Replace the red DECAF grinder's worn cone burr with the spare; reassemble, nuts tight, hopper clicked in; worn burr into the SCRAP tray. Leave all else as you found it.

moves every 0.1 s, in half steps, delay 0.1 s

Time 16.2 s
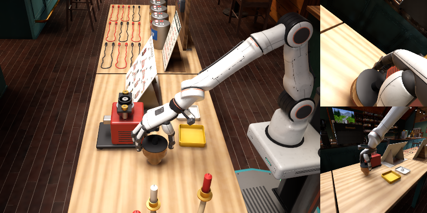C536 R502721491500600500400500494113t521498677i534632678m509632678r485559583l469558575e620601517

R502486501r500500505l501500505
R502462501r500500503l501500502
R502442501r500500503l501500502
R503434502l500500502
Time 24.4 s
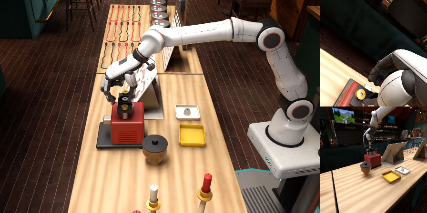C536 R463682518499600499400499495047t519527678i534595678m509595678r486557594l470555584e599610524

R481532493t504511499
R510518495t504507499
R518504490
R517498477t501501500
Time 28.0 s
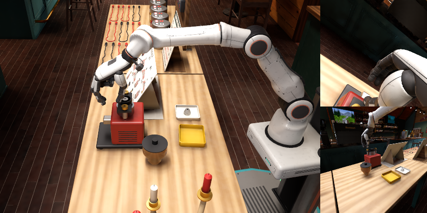C536 R455683516500600500400500494038t520536676i534595678m509596678r486557594l470555584e592616524

R500500500
R525496494500506500500
R570492487500518500500
R582496486500526500500
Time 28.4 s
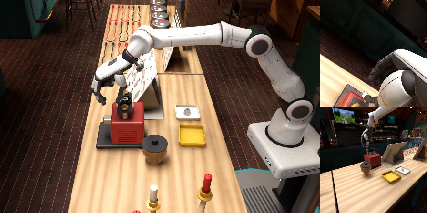C536 R457683516500600500400500496037t521538676i534595678m509596678r486557594l470555584e593615523

R555512495500528500500
R522528499501526498500
R504528500501526498500
R503518499501522498500
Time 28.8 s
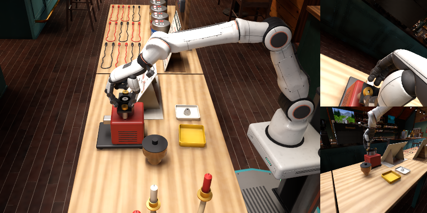C536 R469685514499600499401499516037t521538676i534595678m509596678r486557594l470555584e605607521

hold
hold
R502498501
Rt500503500i500496500m500495500
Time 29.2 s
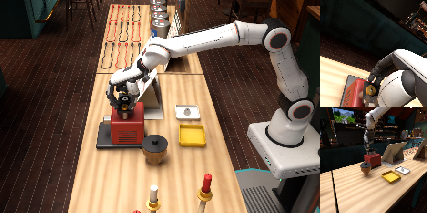C536 R469688514500600500403500525037t521538676i534595678m509596678r486557594l470555584e604607520

hold
Rt500503500i500496500
Rt500503500i500496500m500495500
Rt500499500i500496500
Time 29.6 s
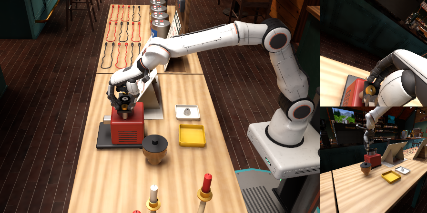C536 R469688514500600500403500525030t521540676i534591678m509591678r486557594l470555584e604607520

Ri500496500m500495500
Ri500496500m500495500
Ri500496500m500495500
Ri500496500m500495500
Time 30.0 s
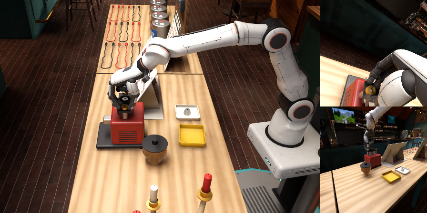C536 R469688514500600500403500525025t521539676i534586678m509584678r486557594l470555584e604607520

Ri500496500m500495500
Ri500496500m500495500
Ri500496500m500500499
Ri500495500m500501499
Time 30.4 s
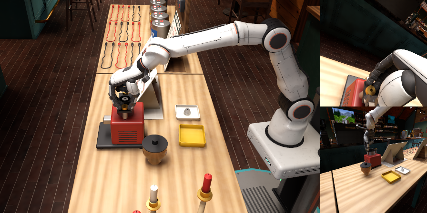C536 R469688514500600500403500525021t521539676i534581678m509580679r486557594l470555584e604607520

Rt501507499i499498499m500496498
Rt501516496i498494497m500491497r500500496l500501497
Rt501515497l501500496
R503498499500488500500t501516496i499492497m499491496r500500496l501501496
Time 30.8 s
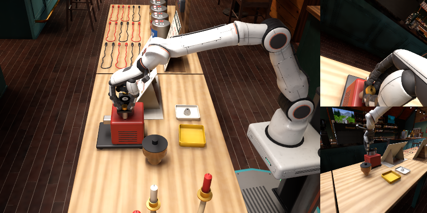C536 R469688514500600500403500525017t521541676i533580678m509579678r486557592l470556583e604607520

R503498499500466500500t502518495i498491497m499490496r500500496l501501496
R502500501500452500500t501521494i498490496m499489495r499500496
R503500502500448500500t501523493i498489496m499488494r499500496l500501497
R503498502499448502500t500527491i497487495m499486493r500501496l500501497
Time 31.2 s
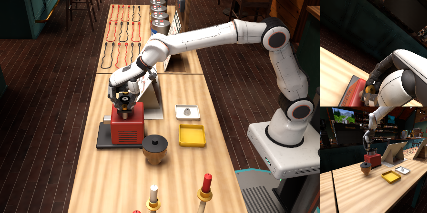C536 R469688514501600501400501499015t523543676i533580677m509579677r486557587l470557578e604607522

R501498503497450501500r500501496l500501497
R501498503497456501500t500520494i498490496m500490495
R501498503497474501500t500507499i500496499m500497499r500500501l500500501
Rt499500500i501500500m500501500r500499503
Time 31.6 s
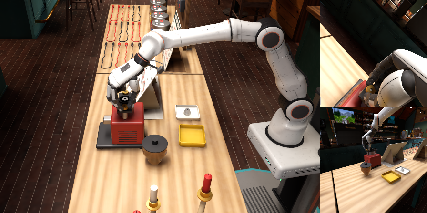C536 R469688514500600501406500465015t524543676i534580677m508578677r486558583l470558575e601609525

Rt499499500i500501500m500502500
Rt499499500i500502500m500502500
Rt499498500i500502500m500503500
Rt499495500i500508500m500508500r500500501l500499502
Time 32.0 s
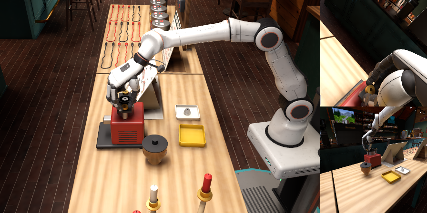C536 R469688514500600500407500464020t524540676i534582678m508580677r486557586l469558577e600610526

Rt498491500i500514500m500514500r500500503
Rt498493500i499512500r499501505l500500504
Rt499497500i499506500r499501505l500500504
R502498501500504500500t499502500m501502500r500501504l500500502
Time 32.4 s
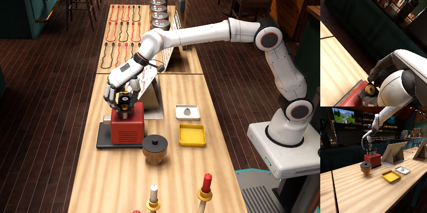C536 R469688514500600500407500464041t522533676i534595678m508594677r486557589l469557580e600610526

R502498501500522500500t500504500r500500503l500500502
R503498499500542500500t500505500l501499502
R504496498500540500500
R503496499502520501500r500500501
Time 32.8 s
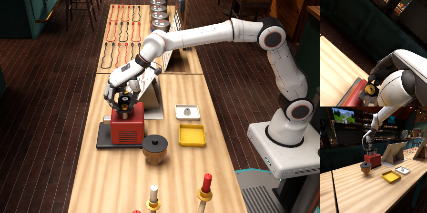C536 R469688514500600499401500484037t522537676i533595678m509595677r486557593l469556583e602608524

R502498501l501499501
hold
hold
R503498499500500500500
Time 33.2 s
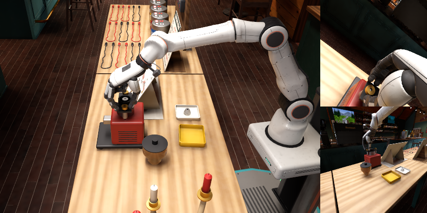C536 R469688514500600500401500489036t522538676i533595678m509595677r486557594l470555584e604608523

R502496501
R502478501
R499458502
R479466503500504500500
R452488508500506500500
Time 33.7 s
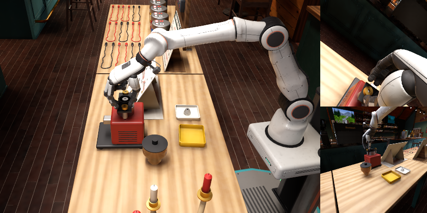C536 R469684514500600500401500489036t522538676i533595678m509595677r486557594l470555584e604607523

R440506509500506500500
R441506510500506500500
R465516506
R488530500501502503500
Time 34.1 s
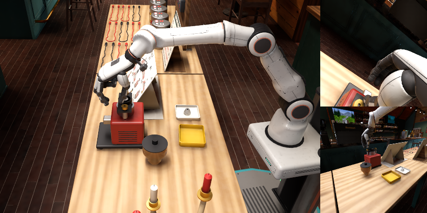C536 R457683516501600500400501493036t522538676i533595678m509595677r486557594l470555584e593615523

R508526495
R518508490
R519496477
R518498464
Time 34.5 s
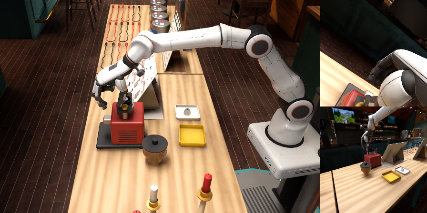C536 R456688515500600500400500494035t521539676i533595678m509595677r486557594l470555584e593615523

R526500469t502495501
R537502486t503493501
R534502510t502490502
R525502532t498485503
